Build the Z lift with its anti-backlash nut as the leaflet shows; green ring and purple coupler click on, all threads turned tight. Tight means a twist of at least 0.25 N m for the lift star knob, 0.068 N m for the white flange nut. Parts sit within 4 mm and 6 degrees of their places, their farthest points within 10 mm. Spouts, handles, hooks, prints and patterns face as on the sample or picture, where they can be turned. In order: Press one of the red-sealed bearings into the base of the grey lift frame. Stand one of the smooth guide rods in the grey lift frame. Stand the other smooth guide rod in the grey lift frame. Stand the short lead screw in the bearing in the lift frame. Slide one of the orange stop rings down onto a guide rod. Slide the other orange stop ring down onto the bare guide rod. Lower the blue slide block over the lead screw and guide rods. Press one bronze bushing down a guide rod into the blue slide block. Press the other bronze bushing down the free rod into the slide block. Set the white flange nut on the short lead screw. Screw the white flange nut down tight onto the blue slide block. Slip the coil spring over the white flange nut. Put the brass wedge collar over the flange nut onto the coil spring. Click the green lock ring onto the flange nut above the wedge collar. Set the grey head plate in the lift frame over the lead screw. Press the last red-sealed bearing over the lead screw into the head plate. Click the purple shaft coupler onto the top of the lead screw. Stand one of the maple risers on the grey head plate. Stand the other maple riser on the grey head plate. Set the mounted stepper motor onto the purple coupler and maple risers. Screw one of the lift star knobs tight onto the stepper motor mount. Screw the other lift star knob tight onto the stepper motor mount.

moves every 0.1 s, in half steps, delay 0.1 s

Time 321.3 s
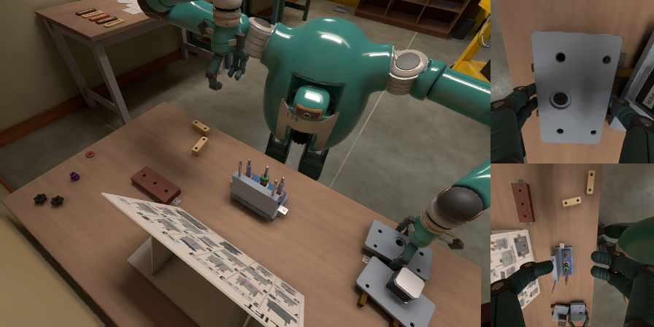C549 R495588395500600500554500584050t500466631i512533632m488533632e444555443 L622663317500600500444500417096t500558646i512445647m488445647e680584359

Lt500463496i500529498m500531498
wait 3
L500498500
L500488500
L498472501
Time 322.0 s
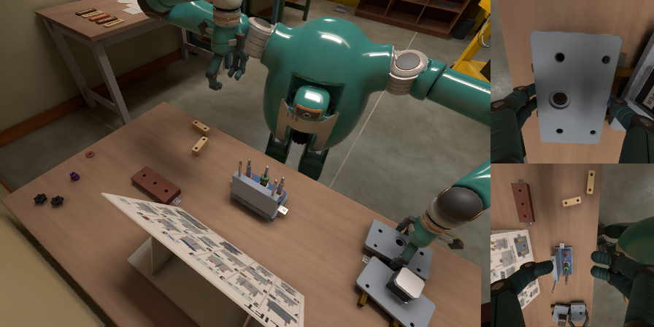C549 R495589395500600500554500584050t500466631i512533632m488533632e444555443 L622662317500600500444500417094t500557645i512445647m488445646e680584359

L488456507
L471446515
R500500500 L451444524
L433444533
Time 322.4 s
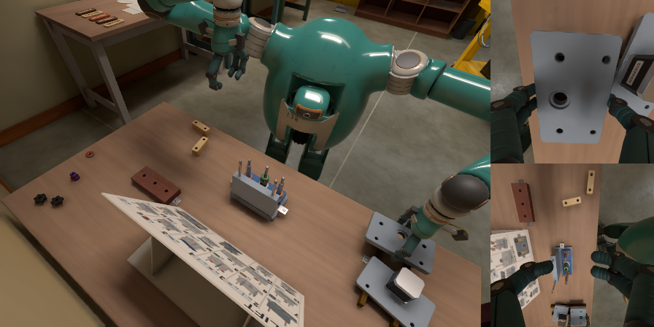C549 R496588395500600500554500584050t500466631i512533632m488533632e444555443 L616651320500600500444500417094t500557645i512445647m488445646e679580358

L425446538
L425448538e458484473
L425450538
L425450538
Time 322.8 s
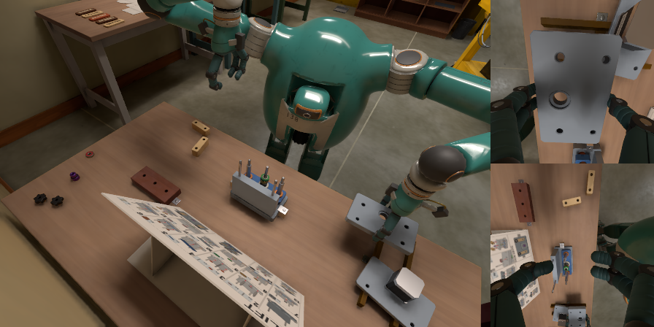C549 R496588395500600500554500584050t500466631i512533632m488533632e444555443 L600639328500600500444500417094t500557645i512445647m488445646e670577352

L425452540
L425450538
L425448538
L425448538
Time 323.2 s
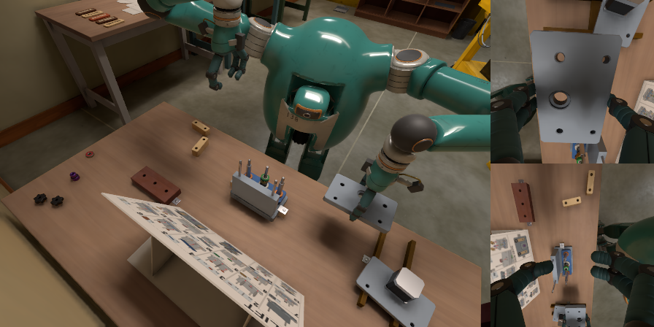C549 R496588395500600500554500584050t500466631i512533632m488533632e444555443 L583629337500600500444500417094t500557645i512445647m488445646e656574346

L427450538
L430454536500502500500e431472487
L443464530
L459476522
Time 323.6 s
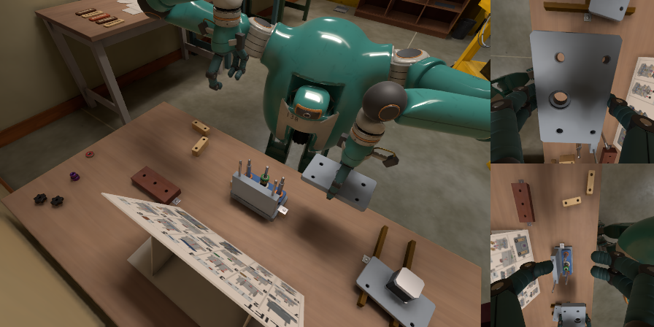C549 R495588395500600500554500584050t500466631i512533632m488533632e444555443 L568619345501600500443500418094t500557645i512445647m488445646e641569343

L478488510
L494494502
hold
hold
